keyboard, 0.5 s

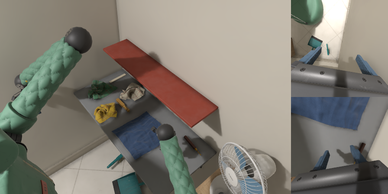R 131 1084 661, 17 95 24, 42 -29 86, 66. L -689 1063 936, 0 100 0, -57 0 82, 110. Base. Camera 1164, 0 72 69, 100 0 0

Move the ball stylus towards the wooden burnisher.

R> d35 f15 w12 i5 e16 l1 x14
